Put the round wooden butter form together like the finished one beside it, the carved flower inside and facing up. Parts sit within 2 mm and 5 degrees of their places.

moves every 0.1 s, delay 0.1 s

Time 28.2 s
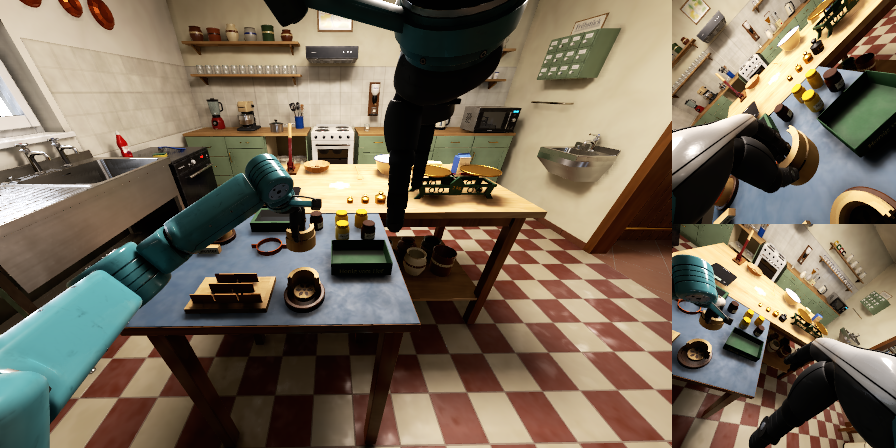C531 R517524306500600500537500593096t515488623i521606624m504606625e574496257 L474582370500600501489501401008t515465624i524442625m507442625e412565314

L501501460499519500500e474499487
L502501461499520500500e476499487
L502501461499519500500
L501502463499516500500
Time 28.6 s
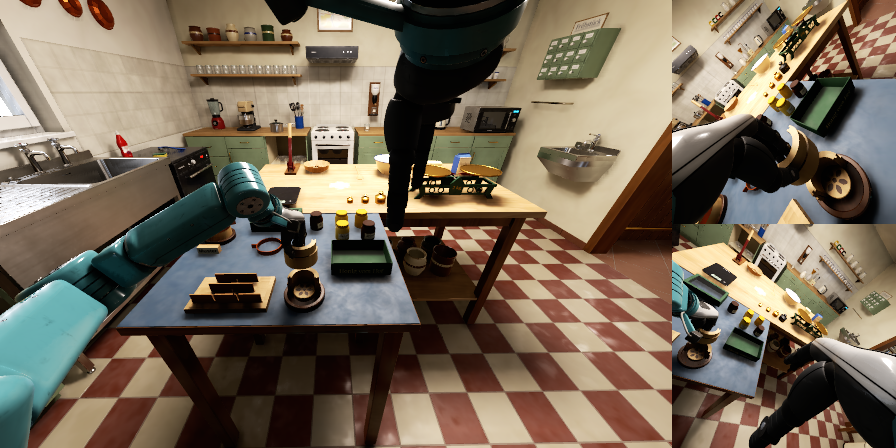C531 R517524306500600500537500593096t515488623i521606624m504606625e574496257 L474582353500600501462501408008t515465624i524442625m507442625e401564308

L501504467499513499500
L501507478499508499500
L501508489499503500500
L501506497499501500500
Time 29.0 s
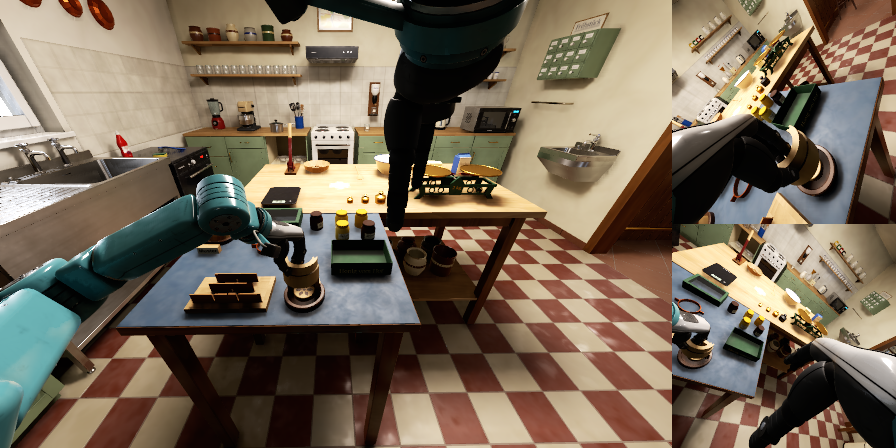C531 R517524306500600500537500593096t515488623i521606624m504606625e574496257 L474584344500600501450501413008t515465624i524442625m507442625e396564305

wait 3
L500500500
hold
hold
L499504500
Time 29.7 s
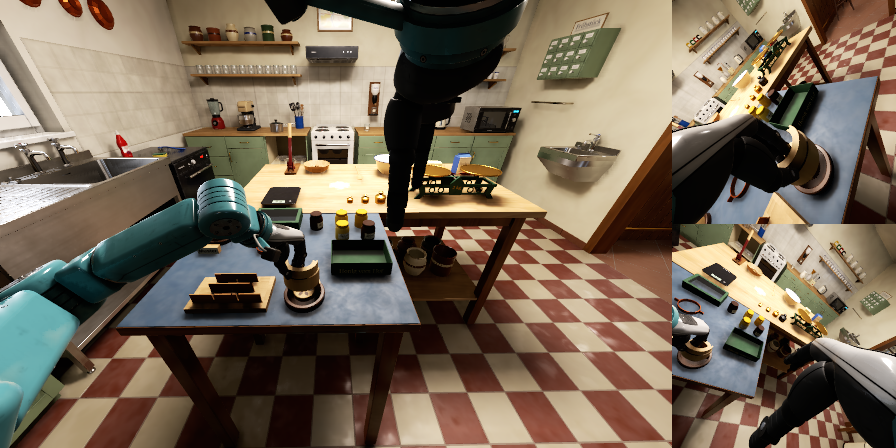C531 R517524306500600500537500593096t515488623i521606624m504606625e574496257 L474586343500600500450500414008t515465624i524442625m507442625e396564304

L499509501501499499500
L499515501502499498500
L499519500502499498500
L499521501
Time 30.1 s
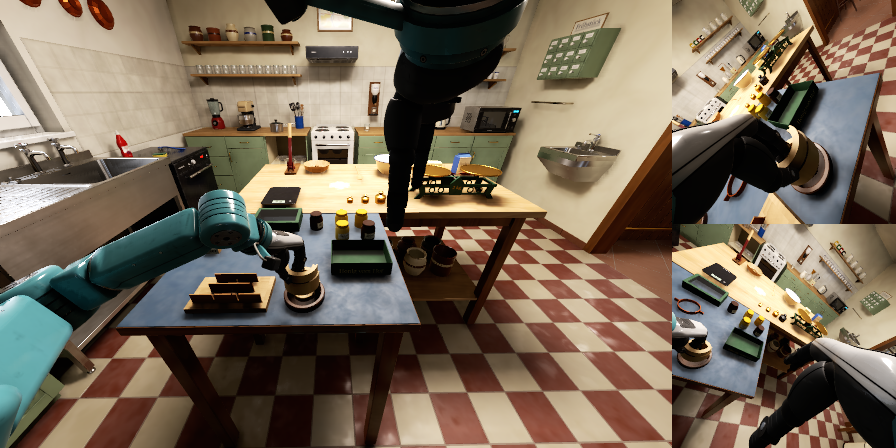C531 R517524306500600500537500593096t515488623i521606624m504606625e574496257 L474591344502600502451503413008t515465624i524442625m507442625e394566302

L500521502
L501518503
L501514503
L502509503
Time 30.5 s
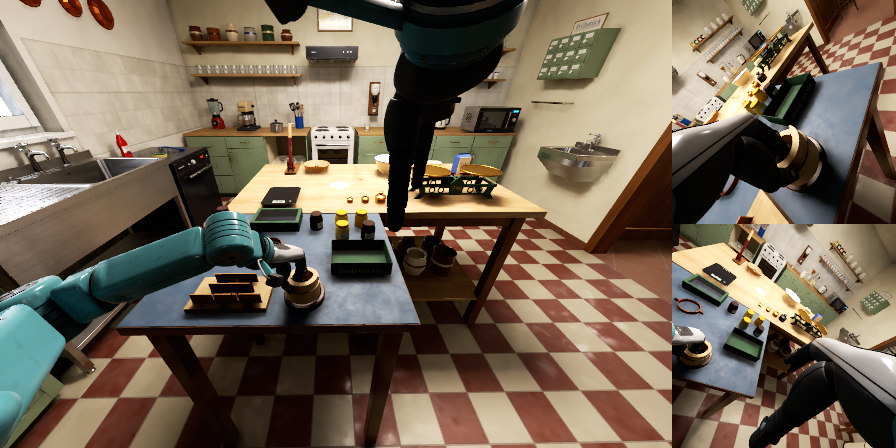C531 R517524306500600500537500593096t515488623i521606624m504606625e574496257 L474599345502600502451503413008t515465624i524442625m507442625e393569300

L501505503
L501501504
L500500504
L499500503
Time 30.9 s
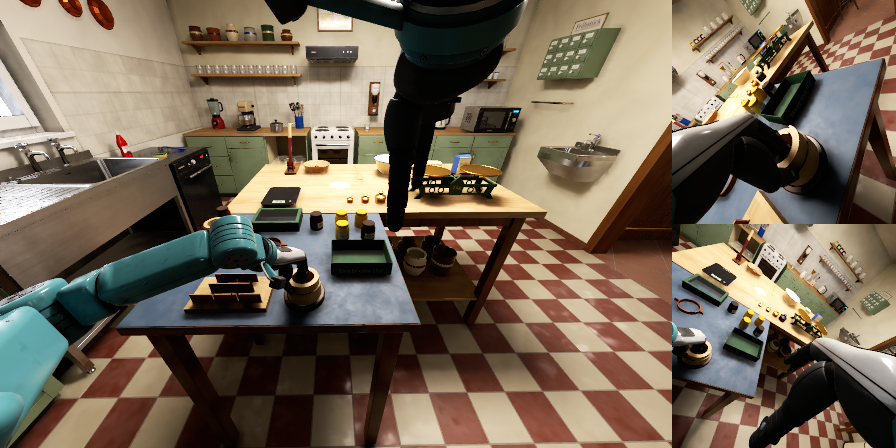C531 R517524306500600500537500593096t515488623i521606624m504606625e574496257 L474600346502600502451503413008t515465624i524442625m507442625e394570300

L498500502
L497500501
L497500501
L499500501t500490497i499504499
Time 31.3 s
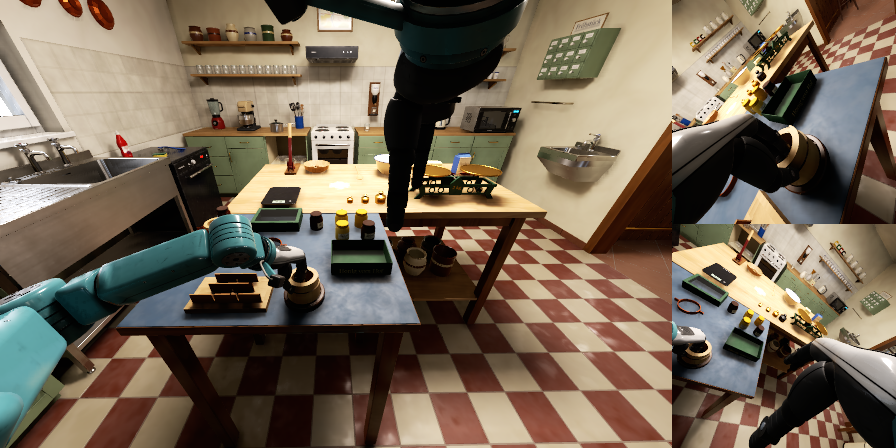C531 R517524306500600500537500593096t515488623i521606624m504606625e574496257 L474601347502600502451503413008t515465624i524442625m507442625e393569300

L501500501
L502503500
L501505499
L500507499
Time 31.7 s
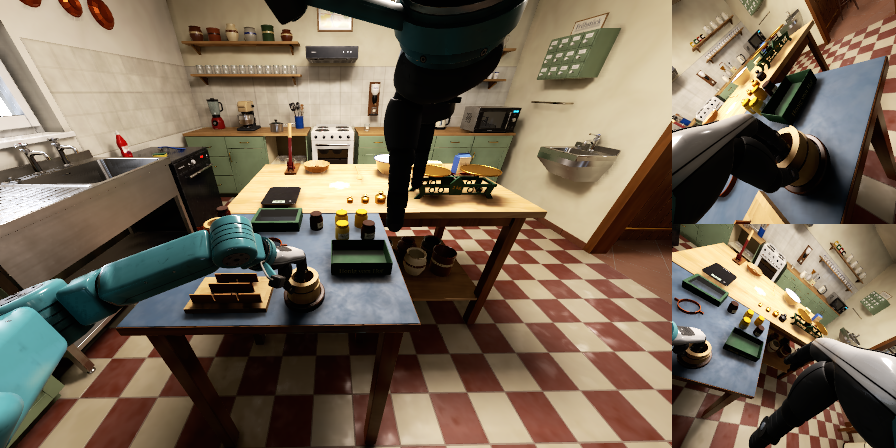C531 R517524306500600500537500593096t515488623i521606624m504606625e574496257 L474602347502600502451503413008t515465624i523442626m507442625e393570300

L500507500
L500505500
hold
hold
hold
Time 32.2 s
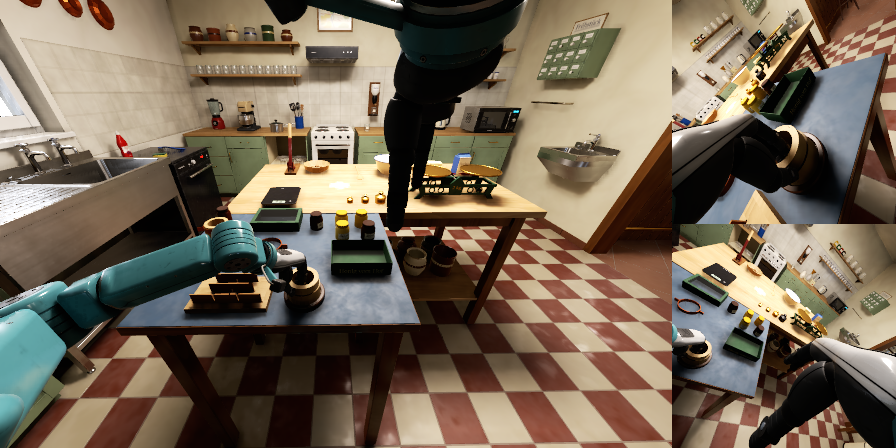C531 R517524306500600500537500593096t515488623i521606624m504606625e574496257 L474603347503600503451504413009t515465624i523442626m507442625e393570300

hold
Lt500495499i500502499m500503499
L500501499t500501500i500501500m500501500
Li500499500m500499500
Lt500501500i500498500m500498500
L500501500t500502500i500497500m500497500
Lt500503500i500497500m500497500
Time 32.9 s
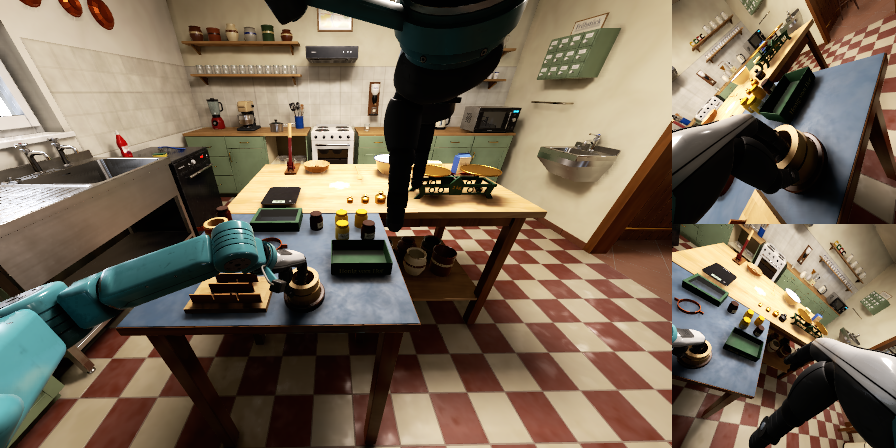C531 R517524306500600500537500593096t515488623i521606624m504606625e574496257 L474603347502600502451503413013t515467624i524440626m507440625e393570299

Lt500505500i500494500m500495500
hold
hold
L500494500t501501500i500499500
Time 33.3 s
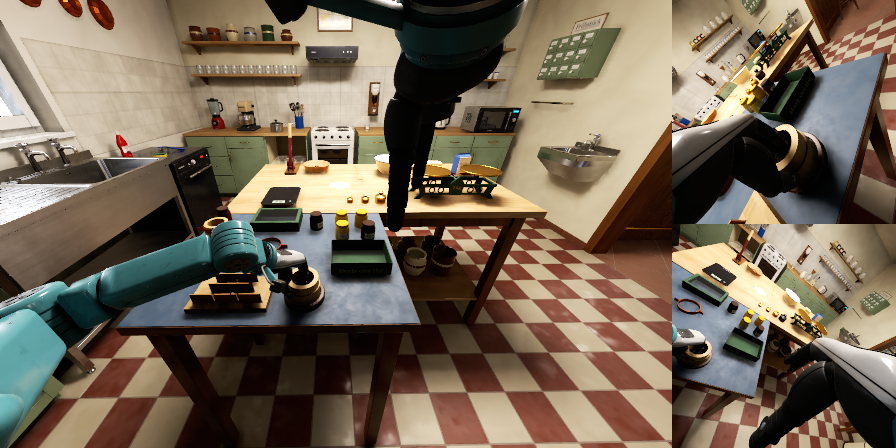C531 R517524306500600500537500593096t515488623i521606624m504606625e574496257 L474603347502600502451503413023t514472624i524434626m507435625e393570299

L499487501
L497477506
L492471514500499500500t500502500i500498500m500497500
L484477529500497500500t500508500i500493500m499492500
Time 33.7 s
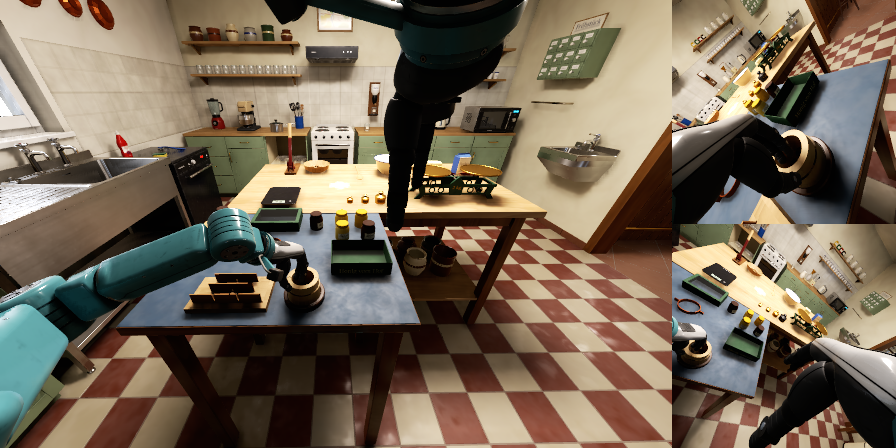C531 R517524306500600500537500593096t515488623i521606624m504606625e574496257 L473595350503600502451503413024t515472624i524434626m507434626e394567301

L476488543499495500500t500513500i500487500m499487500
L473496550499495500500t500516500i500484500m500484500
L473499552500495501500t500518500i500483500m500483500
L473500551500495501500t500518500i500483500m500483500
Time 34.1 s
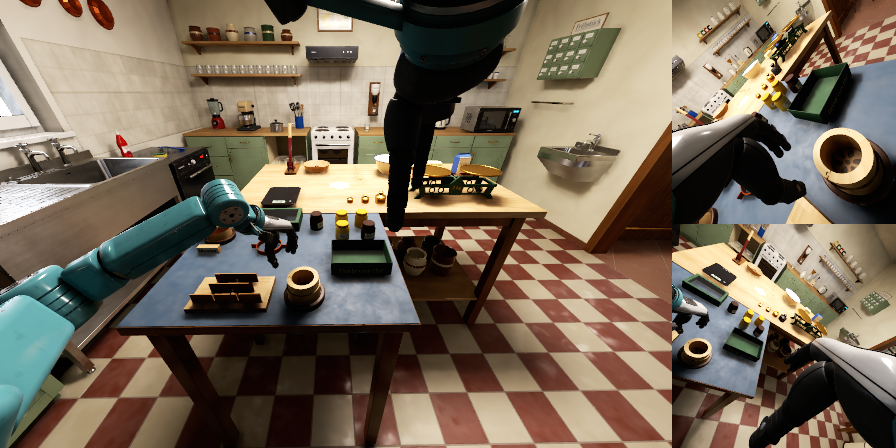C531 R517524306500600500537500593096t515488623i521606624m504606625e574496257 L462592369502600501458502409059t515490625i524416626m506416626e396566304

L472500551500495501500t500517500i500483499m500483499e514495512
L472500551500495501500t500516499i500488500m500484500
L473501552501494501500m500490500
L473504552501494501500i500496500
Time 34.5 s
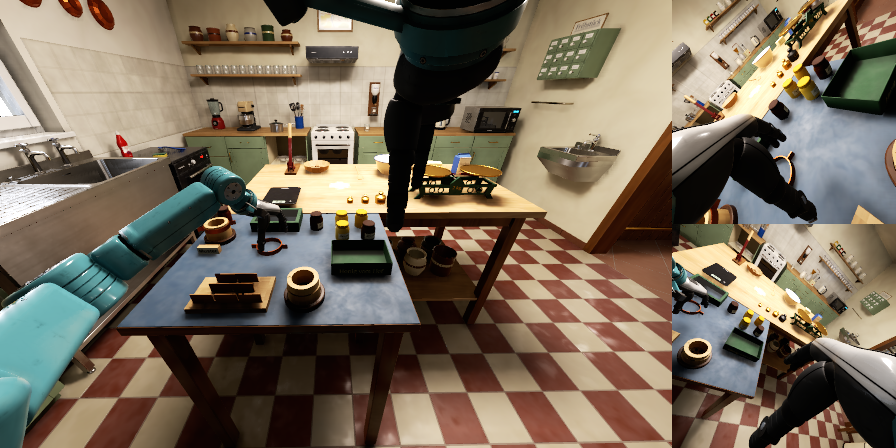C531 R517524306500600500537500593096t515488623i521606624m504606625e574496257 L450592391501600500465500406096t515510624i524398625m506396626e404564310

L474509549501495501500i500497499
L480519537501496501500
L487528524501497501500
L494527512501498501500
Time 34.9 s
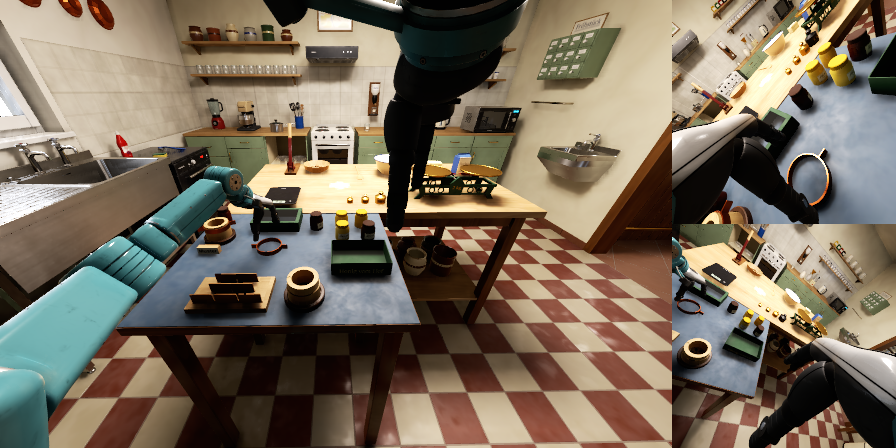C531 R517524306500600500537500593096t515488623i521606624m504606625e574496257 L442599407501600500470500405096t515511623i524398625m506395626e415562316

L498519505
L500509501
hold
hold
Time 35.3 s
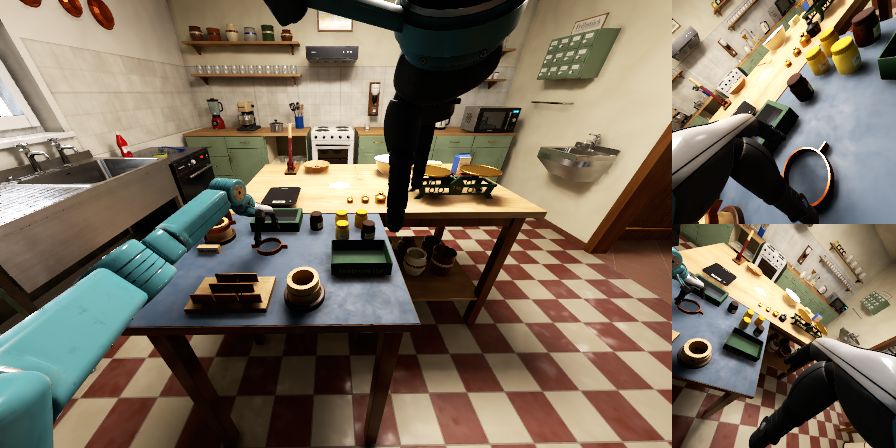C531 R517524306500600500537500593096t515488623i521606624m504606625e574496257 L441604408500600501471501404096t515511623i524398625m506395626e416564316

hold
hold
L500505500
L500511500499500500500
L500519500
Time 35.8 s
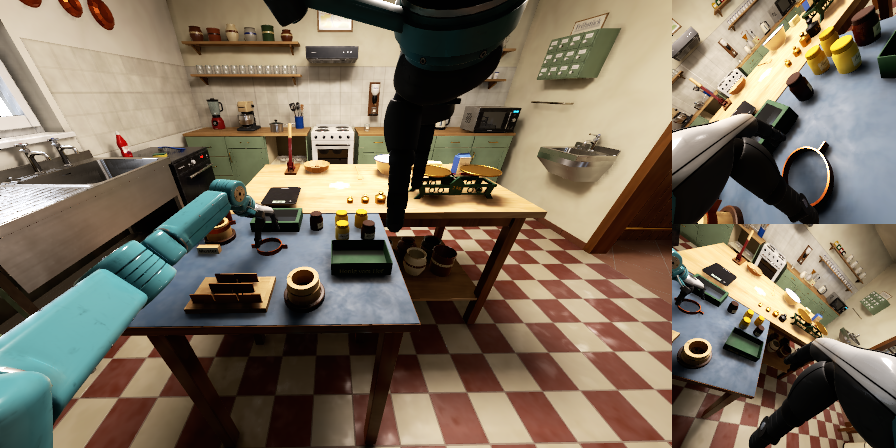C531 R517524306500600500537500593096t515488623i521606624m504606625e574496257 L441606408500600500471500404096t515511623i524398625m506395626e417564316

L500524500t500493501i500501500m500502500
L500521500t500491501i500506500m500508500
L500514500i500509500m500511500
L500507500t500495500m500510500
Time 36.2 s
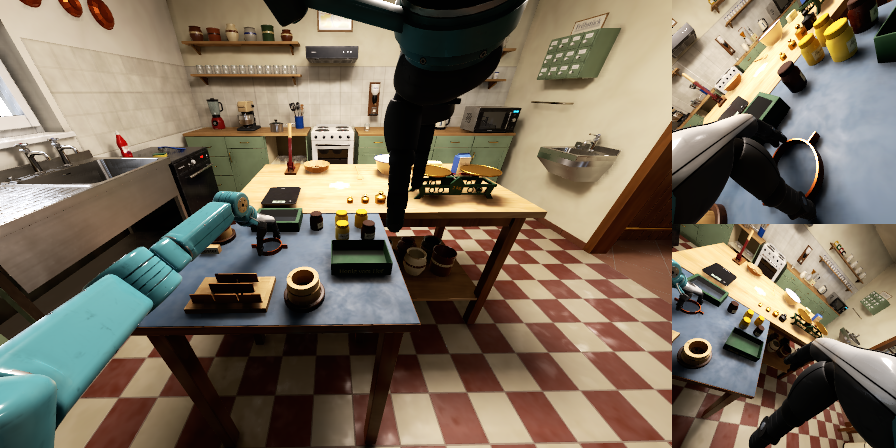C531 R517524306500600500537500593096t515488623i521606624m504606625e574496257 L441614408500600500471500404086t515504624i523404626m506402626e418567315

Lt500499500i500495499m500504500
Lt500495501i500499500m500499500
Lt500489502i500503501m500502500
Lt500484502i500508501m500506500
Lt500484501i500508501m500509500
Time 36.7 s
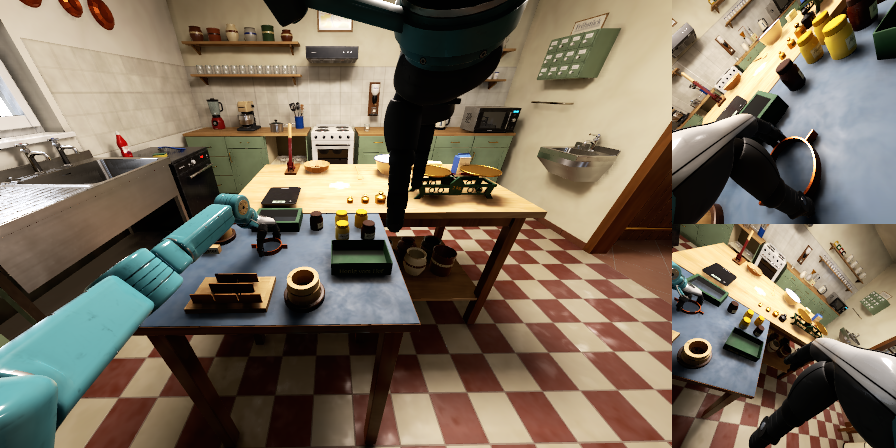C531 R517524306500600500537500593096t515488623i521606624m504606625e574496257 L441615408500600500471500404083t515501625i524404626m506404625e418568315

L500500500t500486501
L500495500
L500487500
L501473500t501486501
L502462497
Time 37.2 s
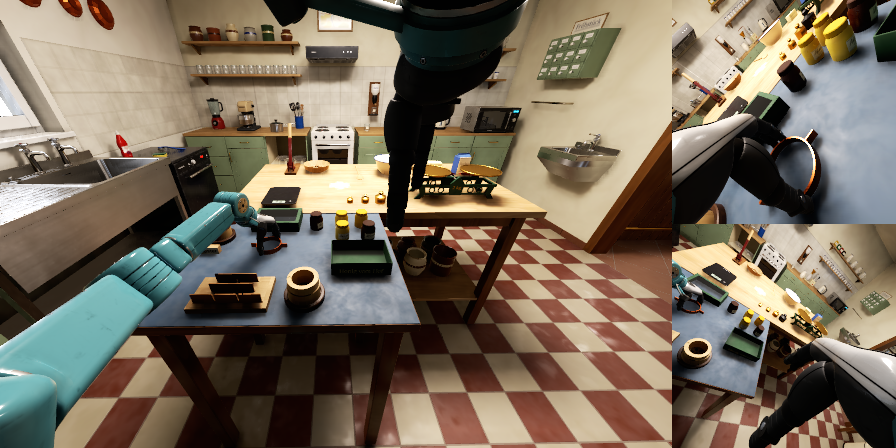C531 R517524306500600500537500593096t515488623i521606624m504606625e574496257 L441611408500600500471500404081t515501625i524404626m506404626e417566316

L508456489
L515456479e480490495
L523470466e476497491
L529486457e476504487
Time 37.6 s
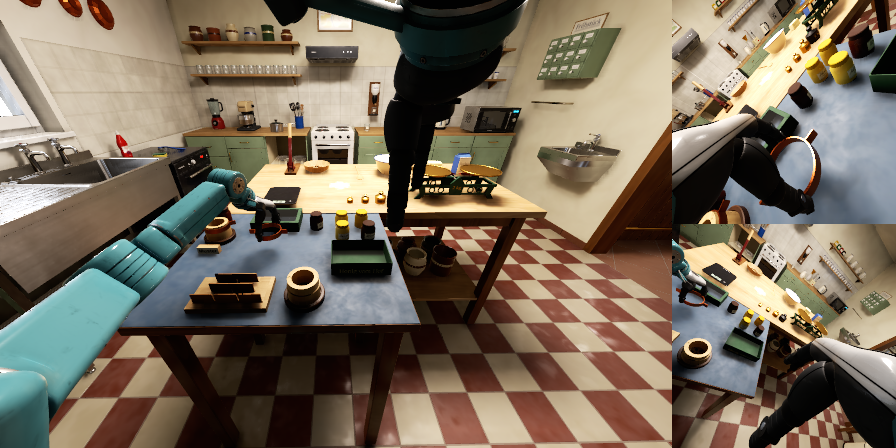C531 R517524306500600500537500593096t515488623i521606624m504606625e574496257 L446593402500600500471500404081t516501625i524404626m506405626e410562313

L533496453
L534500452
L534501451
L534501451
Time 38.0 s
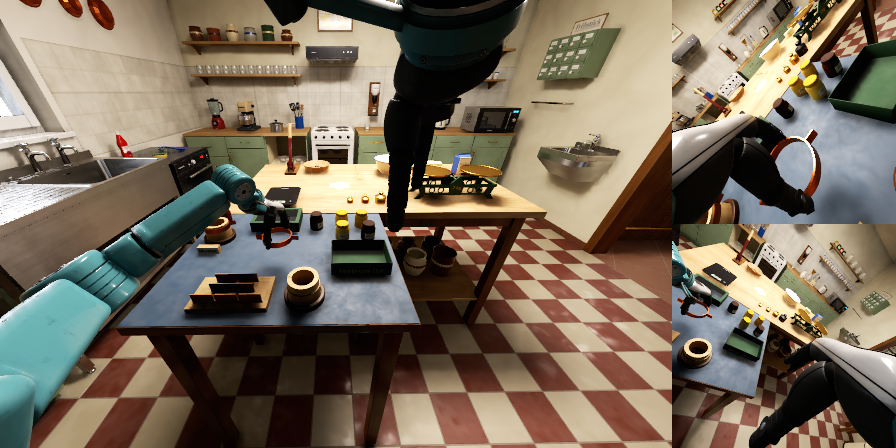C531 R517524306500600500537500593096t515488623i521606624m504606625e574496257 L459591382500600501471501404081t516501625i524404626m506405626e403565309

L534501452
L533501453
L530503457
L525505465
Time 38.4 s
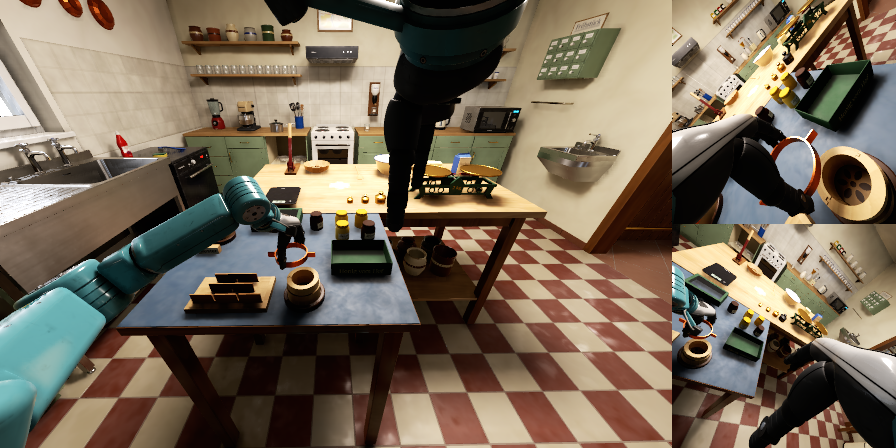C531 R517524306500600500537500593096t515488623i521606624m504606625e574496257 L473591362500600501471501404081t516501625i524404626m506405626e404568308

L516508478
L507510490
L502508497
hold
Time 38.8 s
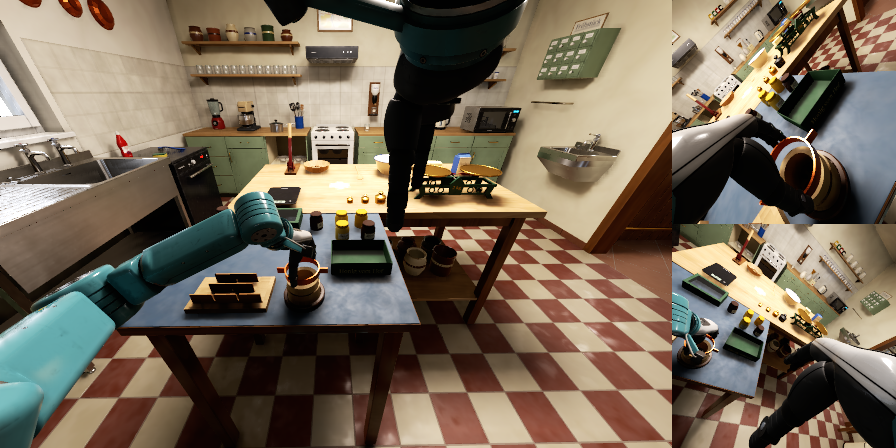C531 R517524306500600500537500593096t515488623i521606624m504606625e574496257 L478595354500600500471500404081t516501625i524404626m506405626e405571308

hold
hold
L500499500500499500500
hold
hold
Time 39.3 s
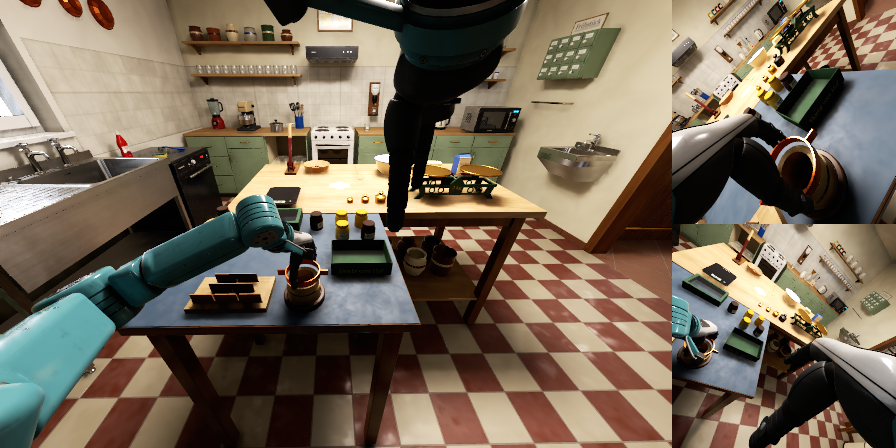C531 R517524306500600500537500593096t515488623i521606624m504606625e574496257 L478595354500600500472500404081t516501625i524404626m506405626e405571308

hold
L499502501
L498504501
L499505501500499500500
L500504500
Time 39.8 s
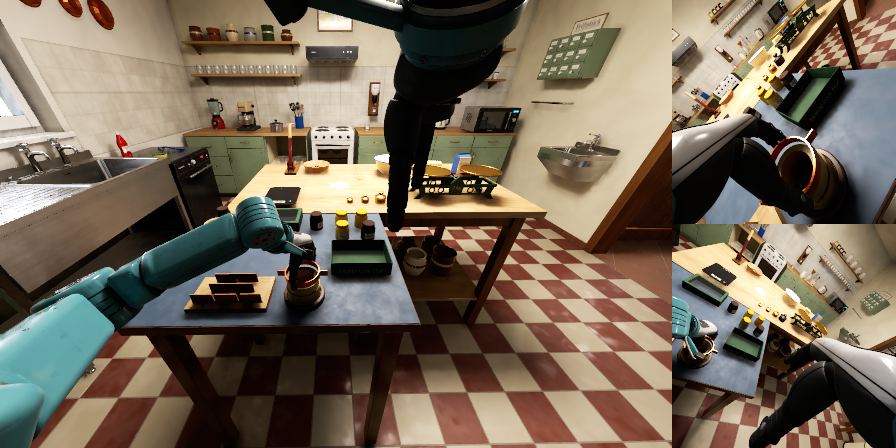C531 R517524306500600500537500593096t515488623i521606624m504606625e574496257 L478596354500600500472500404081t516501625i524404626m506405626e405571308

L500504500
L500504500
L500504500
L500505500
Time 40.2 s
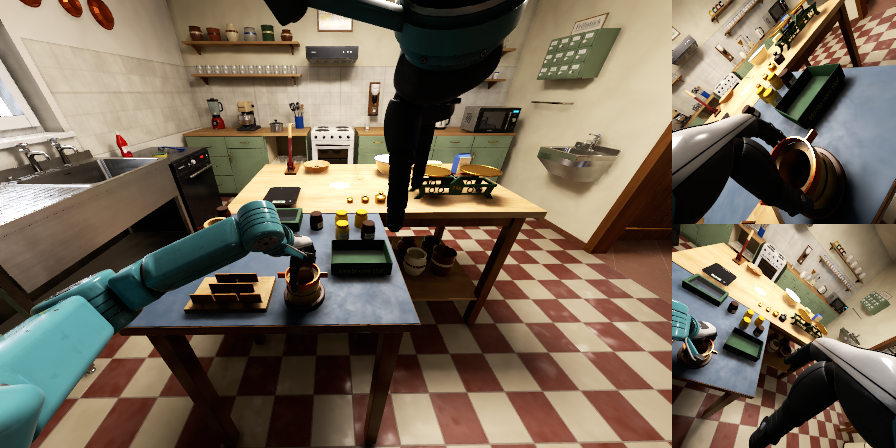C531 R517524306500600500537500593096t515488623i521606624m504606625e574496257 L478598354500600500473500404081t516501625i524404626m506405626e405572307

L500507499
L500509499
L500510499
L500509500e498500499
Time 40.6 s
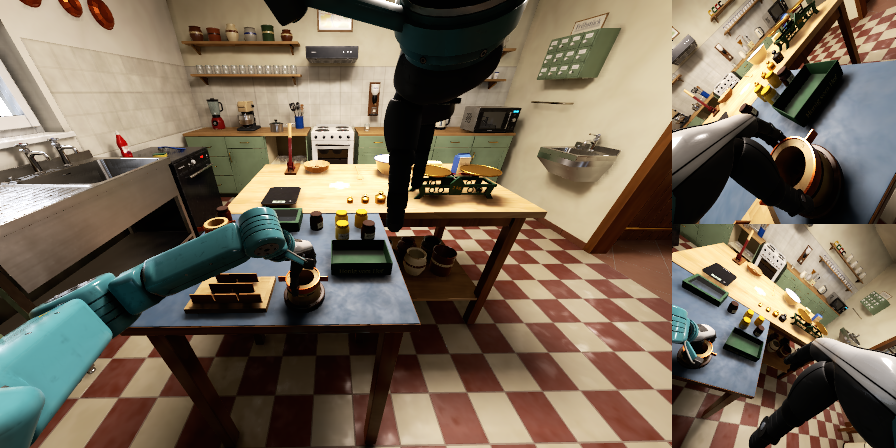C531 R517524306500600500537500593096t515488623i521606624m504606625e574496257 L478602354500600500473500404081t516501625i524404626m506405626e404573306

hold
L500501500t499486501i499507501
hold
hold
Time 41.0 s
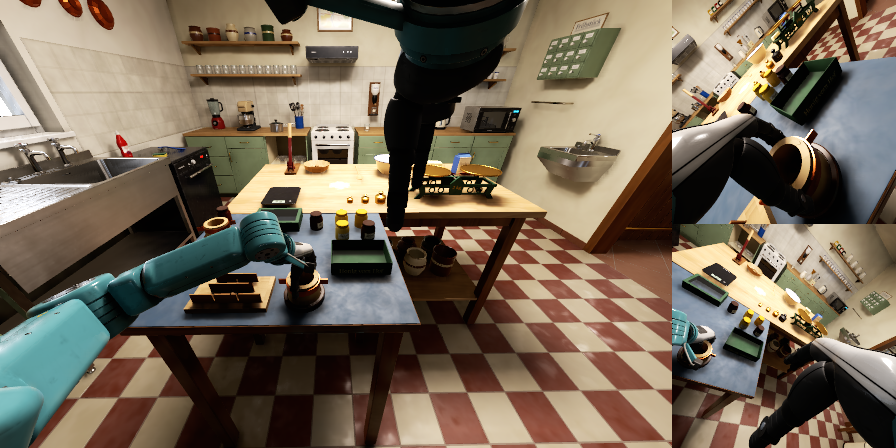C531 R517524306500600500537500593096t515488623i521606624m504606625e574496257 L478603354500600500473500404081t515501625i524404626m506405626e404573306

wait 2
Lt500490501i499505501m500506500
L500500499t500497500i500502500m500502500
Lt500501500i500499500m500499500
L500500500t500501500m500499500
Lt500501500i500498500m500498500
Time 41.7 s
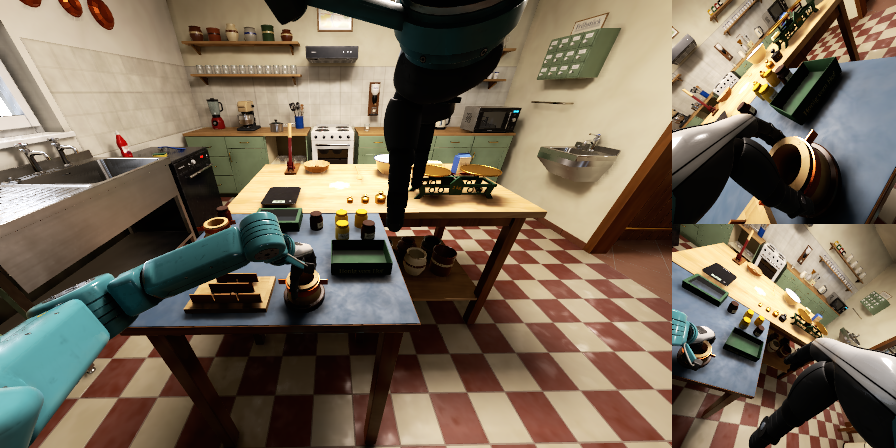C531 R517524306500600500537500593096t515488623i521606624m504606625e574496257 L478603353500600500473500404085t515503624i524403626m506403626e404573306

Lt500502500i500498500m500497500
Lt500505500i500496500m500494500
Lt500506500i500495500m500494500
hold
hold
